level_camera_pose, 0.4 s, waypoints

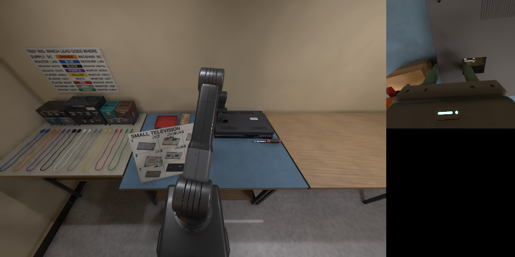R 198 692 770, 2 100 0, 100 -2 -1, 56. Base. Head 0 45. Camera 757, 0 71 71, 100 0 0
R549673442502600500600498499056 B500500500 E500500

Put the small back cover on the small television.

R550674442504600501600496498046
